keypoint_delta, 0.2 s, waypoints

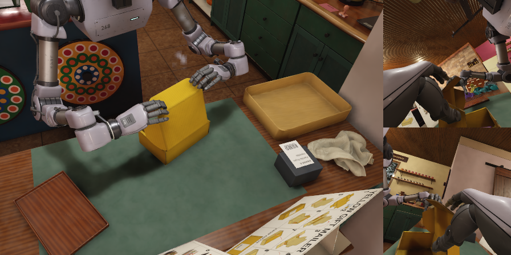R -97 685 718, 56 56 61, 66 -75 9, 86, tips 15 -4 125, 25 97 126, 5 97 125, -15 97 122, -38 94 107. L 54 676 867, -69 51 -52, 27 84 46, 76, tips 15 -1 124, 25 -93 126, 5 -92 125, -15 -93 122, -37 -89 109. Base. Camera 888, 4 72 69, 100 -5 0

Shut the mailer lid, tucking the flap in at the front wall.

R513504517502497501496504500t500501500i500500500m500499500r500499500l499501499 L477512493507499491503506500t500500500i500500500m500500500r500501500l499497499 B500500500
